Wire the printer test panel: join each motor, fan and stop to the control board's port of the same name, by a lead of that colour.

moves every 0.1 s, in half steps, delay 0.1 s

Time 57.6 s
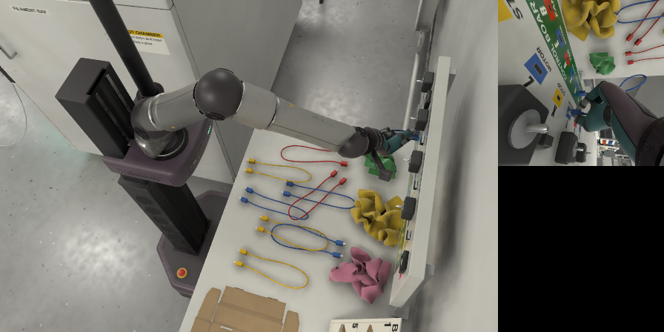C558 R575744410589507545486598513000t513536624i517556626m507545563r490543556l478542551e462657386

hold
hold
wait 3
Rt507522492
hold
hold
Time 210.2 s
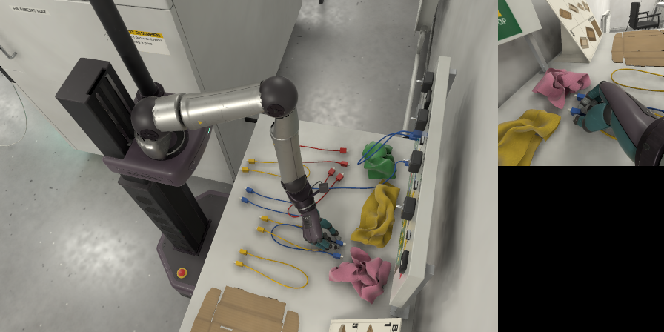C558 R523815363568571480471500404001t515535625i516559626m507544574r490540566l478539559e489694411

Rt501516494i502484494m500500497r500500497l501500497
Rt502522491i504478491
Ri504479491m500500497r500500497
Ri503479491m500500497r500500497l501500498
Rm500500497l501501498
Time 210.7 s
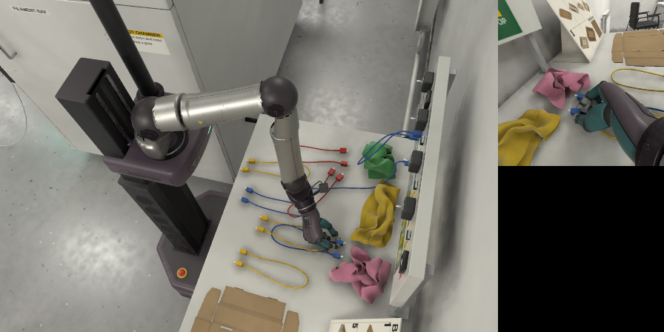C558 R523815363568571480471500404000t514537624i520558625m507544571r490540563l479539556e489694411

Rt505520492i499479490m500500497r500500497l500500498
R498486500t505520492i497480491m500500497r500500497l500500498
R498468500
R498440498m500500497r500501498l500501498
R496424498
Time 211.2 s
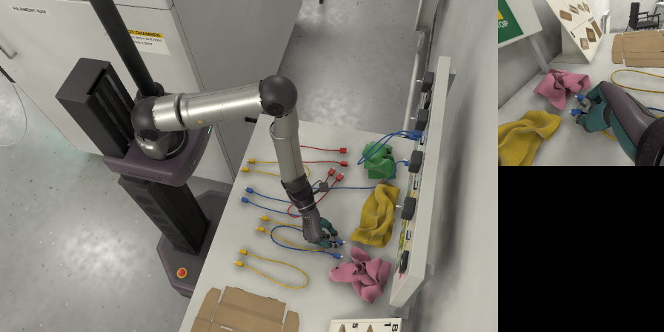C558 R523812363568571480471500404000t512537624i516558625m507544566r490540559l479540553e488689412

R498438498
R498466500m500501498r500501499l500501499
hold
hold
Rr499501499l500501499
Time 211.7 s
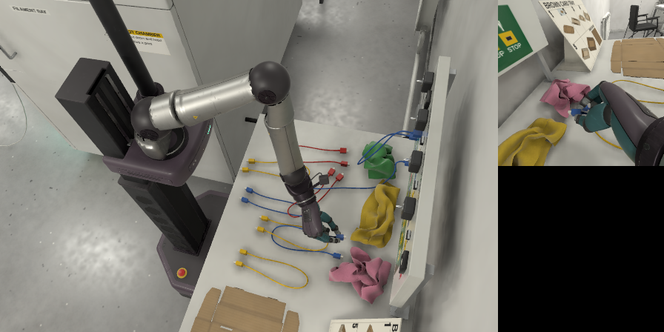C558 R524802363568571480471500404000t513537624i516558625m507545563r490541557l478541551e485682412

R494494500502500500500
R482470501510498500500
R464442502522496503500
R440412503538494504500
R420396504550494506500
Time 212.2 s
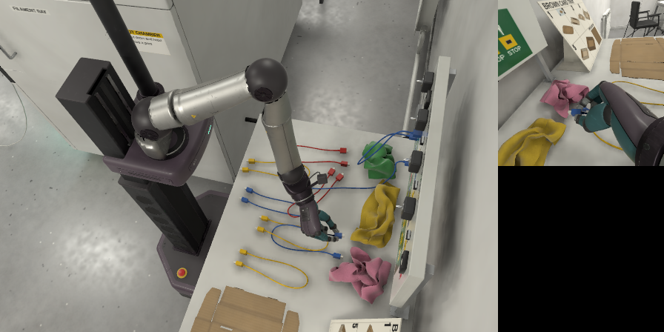C558 R520797363567573486473507404000t513537624i516558625m507545563r490542556l478542551e479670408

R404390504560494507500
R398392503564492507500
R400398504564492507500
R408404504564492507500
R416408504562494507500
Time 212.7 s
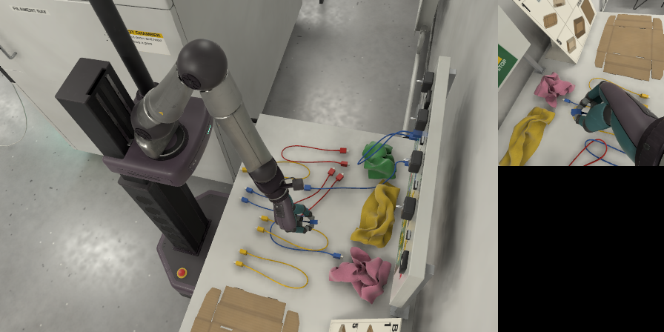C558 R500774366564574522475547415000t513537624i516558625m507545563r490542556l478542551e444640393

R422410505558494505500
R426410505556494502500
R432410507556494500500
R434406507556496500500
R436402507554496500500
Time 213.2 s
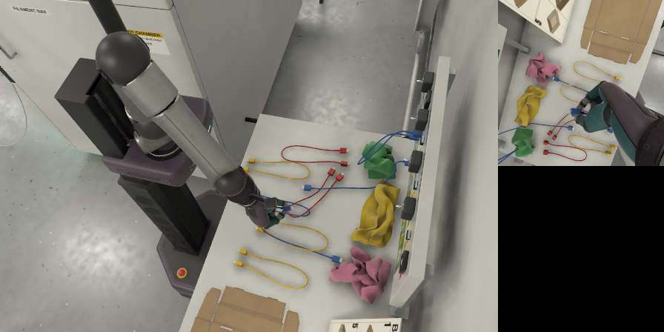C558 R484755368561559553476577441000t513537624i516558625m507545563r490542556l478542551e417630392

R436396507552494498500
R438388507552494498500
R443378511552494496500
R455370518552494496500
R479368531550494494500
